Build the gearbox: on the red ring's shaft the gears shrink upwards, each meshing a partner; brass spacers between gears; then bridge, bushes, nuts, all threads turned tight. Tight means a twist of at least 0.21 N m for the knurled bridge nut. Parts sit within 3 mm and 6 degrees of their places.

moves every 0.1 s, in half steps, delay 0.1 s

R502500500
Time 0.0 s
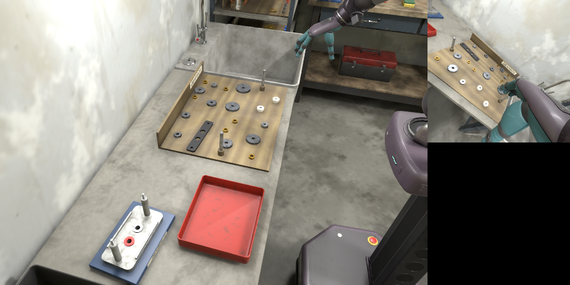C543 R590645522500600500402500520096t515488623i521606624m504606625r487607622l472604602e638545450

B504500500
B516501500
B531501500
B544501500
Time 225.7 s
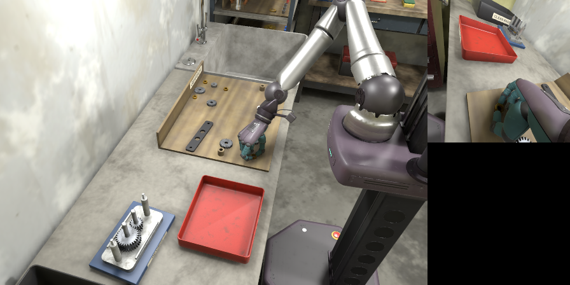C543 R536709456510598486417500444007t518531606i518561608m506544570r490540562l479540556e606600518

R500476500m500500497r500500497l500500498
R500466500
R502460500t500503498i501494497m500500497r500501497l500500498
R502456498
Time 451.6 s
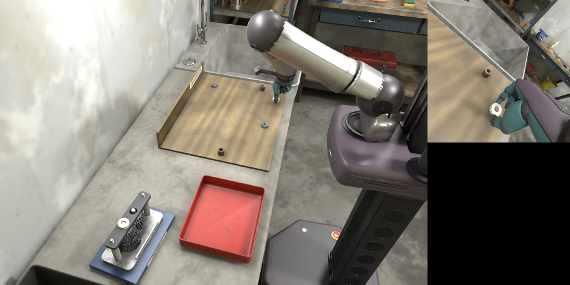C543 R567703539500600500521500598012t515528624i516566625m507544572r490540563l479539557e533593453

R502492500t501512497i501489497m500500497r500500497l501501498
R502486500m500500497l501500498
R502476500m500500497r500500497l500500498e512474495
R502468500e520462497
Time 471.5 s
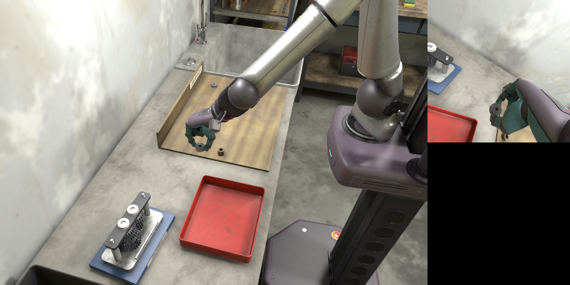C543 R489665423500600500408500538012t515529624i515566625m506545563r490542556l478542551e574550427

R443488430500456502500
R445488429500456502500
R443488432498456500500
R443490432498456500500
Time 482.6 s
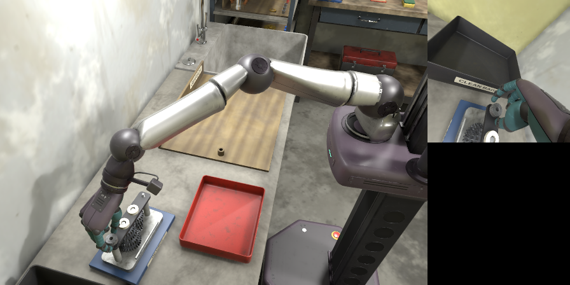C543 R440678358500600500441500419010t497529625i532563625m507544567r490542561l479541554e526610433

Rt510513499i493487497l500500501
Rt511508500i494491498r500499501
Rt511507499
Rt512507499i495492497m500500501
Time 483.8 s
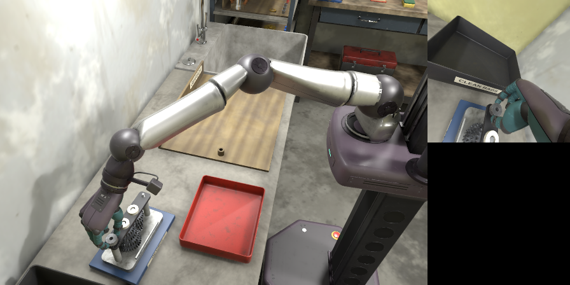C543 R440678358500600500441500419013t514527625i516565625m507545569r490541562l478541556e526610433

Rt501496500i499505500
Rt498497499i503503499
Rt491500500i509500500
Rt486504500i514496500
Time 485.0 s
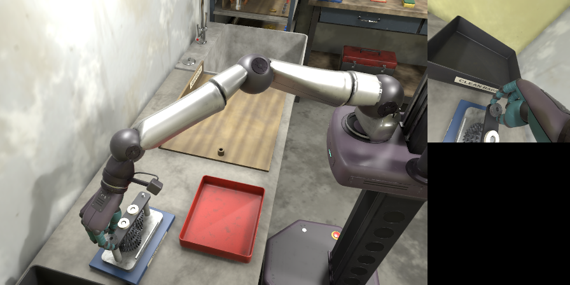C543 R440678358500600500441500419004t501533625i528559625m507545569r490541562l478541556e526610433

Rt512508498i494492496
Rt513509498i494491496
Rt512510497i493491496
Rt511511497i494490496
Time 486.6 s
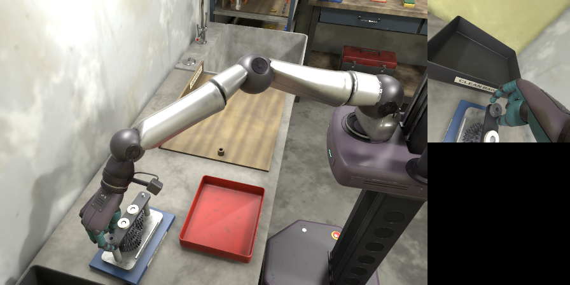C543 R440678358500600500441500419004t499533625i530559625m507545569r490541562l478541556e526610433

Rt511507500i494491498
Ri495492497
Rt512507499i495492496
Rt512508498i494492496
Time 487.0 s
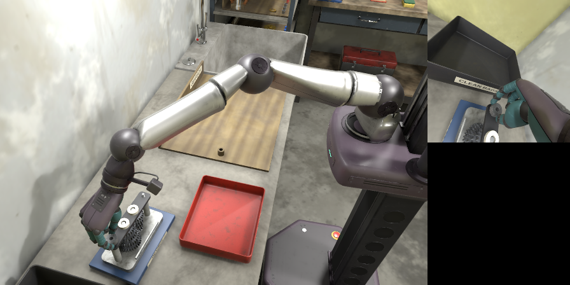C543 R440678358500600500441500419005t502533625i528559625m507545569r490541562l478541556e526610433

Rt512508497i493492496
Rt512509497i493491496
Rt512511497i494490496
Rt511512497i495489497
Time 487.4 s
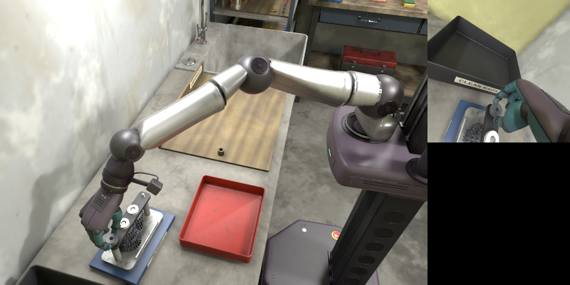C543 R440678358500600500441500419011t508528625i521563625m507545569r490541562l478541556e526610433

Rt510513497
Rt504499500i498501500
Rt502496500i500504500
Rt501496499i500504499
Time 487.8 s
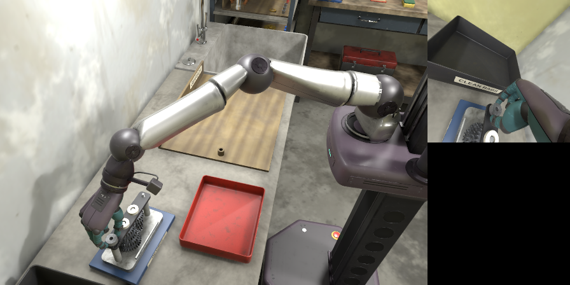C543 R440678358500600500441500419015t514526625i515566625m507545569r490541562l478541556e526610433

Rt497497499i504502499
Rt490501500i510499500
Rt485505500i514495500
R502498502t486508500i512493500
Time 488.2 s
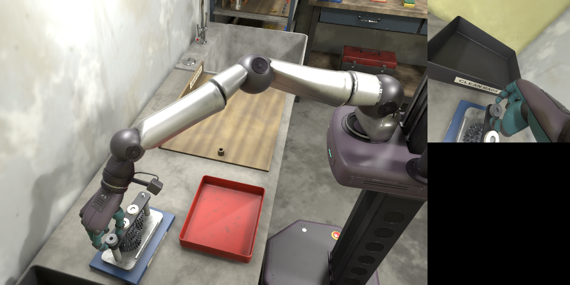C543 R440678358500600500441500419018t508524625i523568625m507545569r490541562l478541556e526610433

Rt494509500i505492500
Rt503511500i498490499
Rt509512499i493488497
Rt512508500
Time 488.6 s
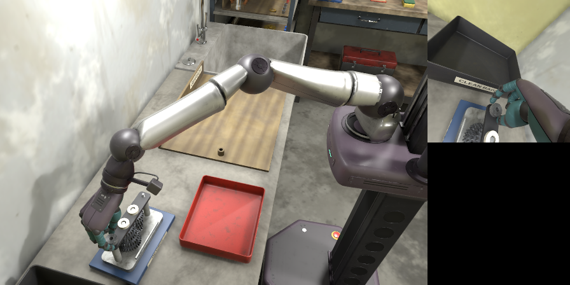C543 R440678358500600500441500419003t500533625i530558625m507545569r490541562l478541556e526610433

hold
Rt511507499i495492497
Rt511508498i494492496
Rt512508498i493492496
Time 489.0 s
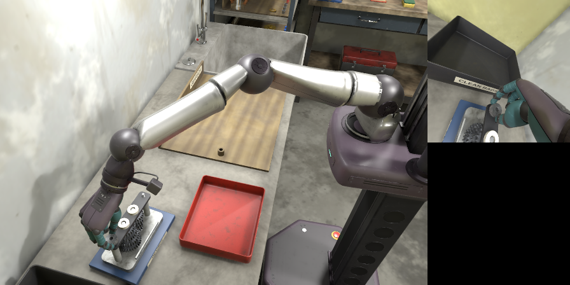C543 R440678358500600500441500419006t503532625i528560625m507545569r490541562l478541556e526610433

Rt512509497i493491496
Rt512511497i494490496
Rt511512496i495489496
Rt510513496
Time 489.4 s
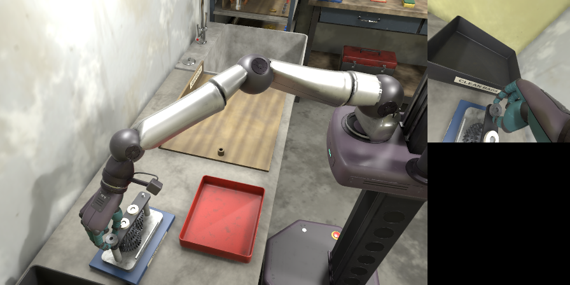C543 R440678358500600500441500419012t510528625i520564625m507545569r490541562l478541556e526610433

Rt504500500i496501500
Rt502498500i498503500
Rt501496500i499505500
Rt499497500i502503500
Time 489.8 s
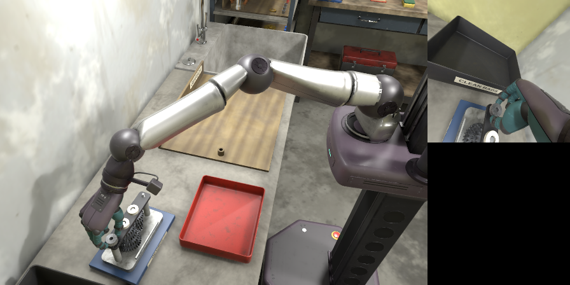C543 R440678358500600500441500419016t514525625i515567625m507545569r490541562l478541556e526610433

Rt493499500i508501500
Rt487503500i513496500
Rt485507500i514493500
Rt490509499i508492499
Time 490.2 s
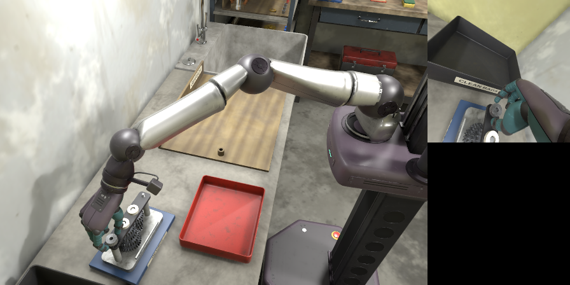C543 R440678358500600500441500419016t504525625i526567625m507545569r490541562l478541556e526610433

Rt500510499i501491498
Rt508512499i495489497
Rt510512499i493488497
Rt511507500i494492498
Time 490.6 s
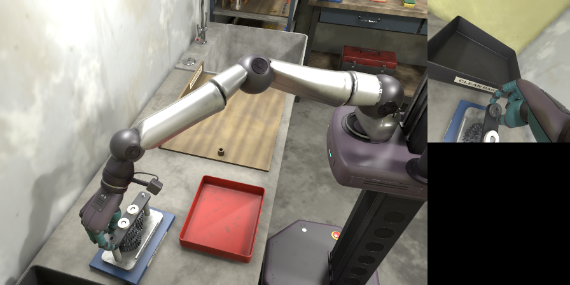C543 R440678358500600500441500419003t500534625i530558624m507545569r490541562l478541556e526610433

Ri494492497
Rt512507499i494492497
Rt512508498i494492496
Rt512509497i493492496
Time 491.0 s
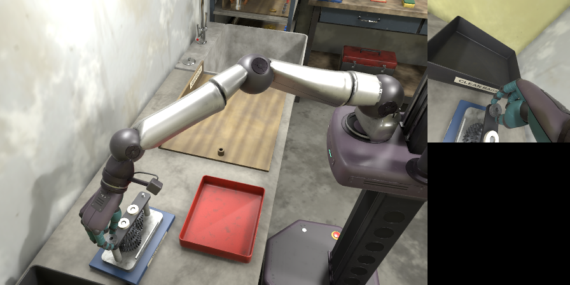C543 R440678358500600500441500419007t503531625i526560625m507545569r490541562l478541556e526610433

Rt513510497i494491496
Ri494490496
Rt511513496i496489496
hold
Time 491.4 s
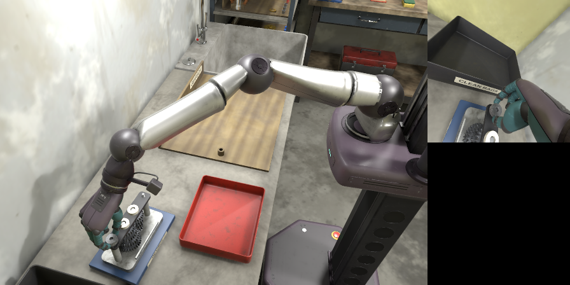C543 R440678358500600500441500419012t510527625i518564625m507545569r490541562l478541556e526610433

Rt504499500i498502500
Rt502496500i499504500
Rt500496500i500504500
Rt495498500i505502500
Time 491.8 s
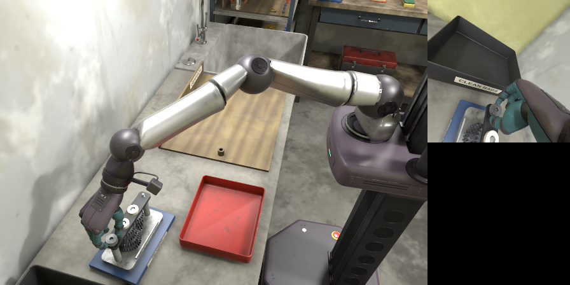C543 R440678358500600500441500419017t515524625i515567625m507545569r490541562l478541556e526610433

Rt488502500i511499500
Rt485506500i514494500
Rt488508500i512493500
Rt496509499i504492499
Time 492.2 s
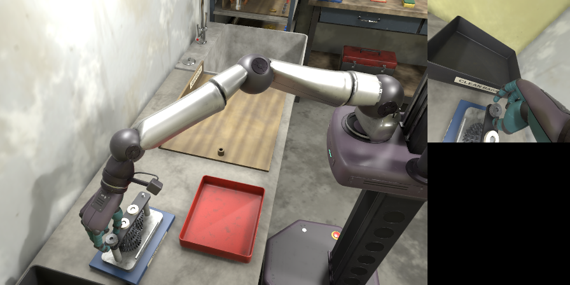C543 R440678358500600500441500419014t501526625i529565625m507545569r490541562l478541556e526610433

Rt505511499i496490498
Rt510512499i493487497
Rt511507500i494491498
hold
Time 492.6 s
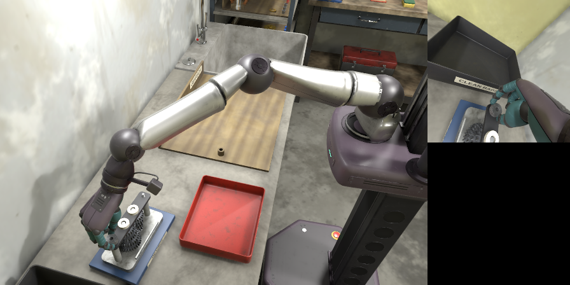C543 R440678358500600500441500419002t501535624i529558625m507545569r490541562l478541556e526610433

Rt511506499i494492496
Rt511507498i494492496
Rt512508498i493492496
Rt512510497i493491496
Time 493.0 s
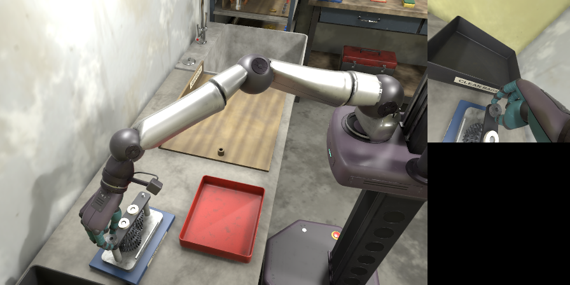C543 R440678358500600500441500419008t504530625i526561625m507545569r490541562l478541556e526610433

Rt512511497i494490496
Rt511512496i495489496
Rt510513496
Rt504500500i498501500
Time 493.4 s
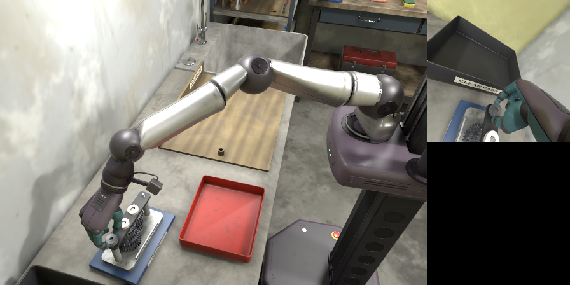C543 R440678358500600500441500419012t512527625i517564625m507545569r490541562l478541556e526610433

Rt502497500i499504500
Rt501496500i500505500
Rt498497500i503503500
Rt491500500i509500500
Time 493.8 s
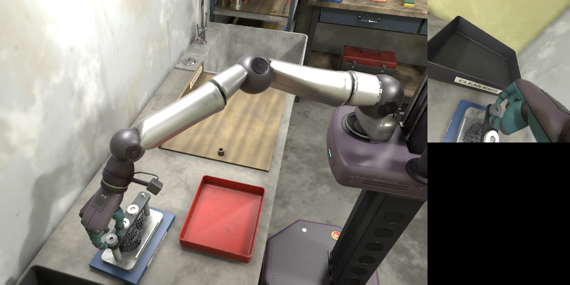C543 R440678358500600500441500419018t515524625i516569625m507545569r490541562l478541556e526610433

Rt485504500i513495500
Rt485508500i513493500
Rt492509499i507492499
Rt502510499i499491498
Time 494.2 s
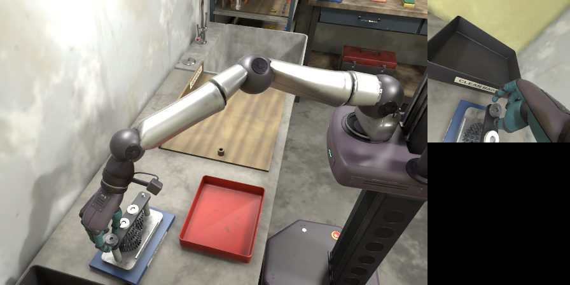C543 R440678358500600500441500419011t498528625i531563625m507545569r490541562l478541556e526610433

Rt509512499i494488497
Rt510511499i493488497
Rt511507500i495491498
Ri494492497
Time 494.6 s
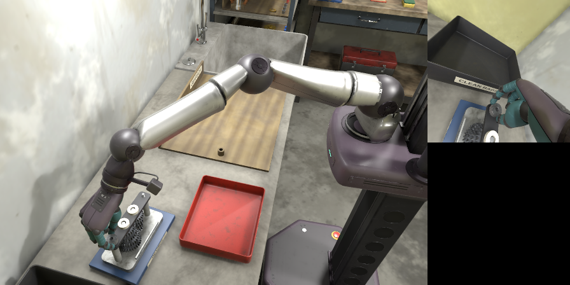C543 R440678358500600500441500419003t501534625i529558625m507545569r490541562l478541556e526610433

Rt512507499
Rt512508498i493492496
Rt513509497i493492496
Rt513510497i493491496
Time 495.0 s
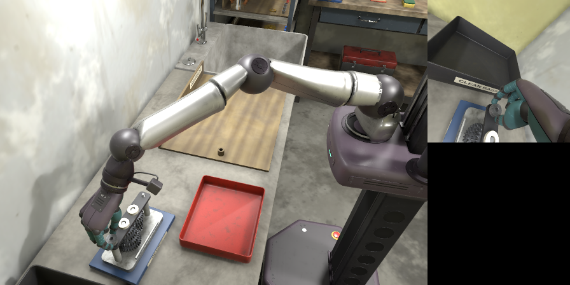C543 R440678358500600500441500419008t504530625i524561625m507545569r490541562l478541556e526610433

Rt512512496i495490496
Rt511513496i497489496
Ri498488496
Rt502498500i498502500
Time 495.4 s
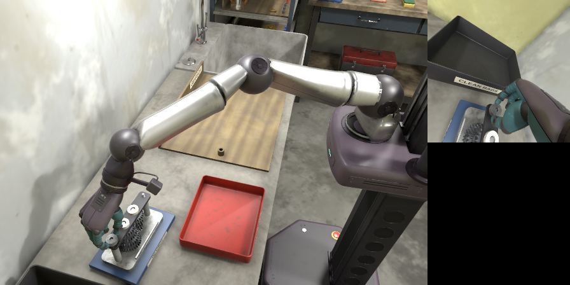C543 R440678358500600500441500419013t514527625i517564625m507545569r490541562l478541556e526610433

Rt500495500i499505500
Rt498496500i501504500
Rt493498500i506502500
Rt488503500i512497500
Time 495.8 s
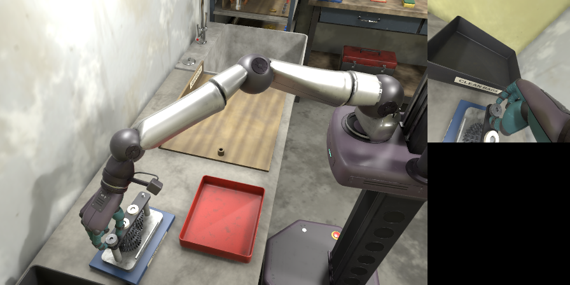C543 R440678358500600500441500419019t514523625i516569625m507545569r490541562l478541556e526610433

Rt485507500i514494500
Rt490509500i510492500
Rt498509499i502492499
Rt507511499i496489498
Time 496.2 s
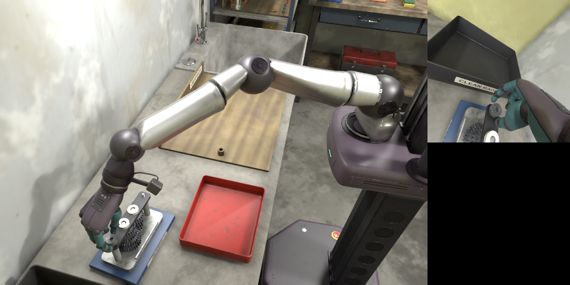C543 R440678358500600500441500419009t498530625i531562625m507545569r490541562l478541556e526610433

Rt510512499i493488497
Rt511507500i495491497
Ri495492497
Rt511507499i494492497
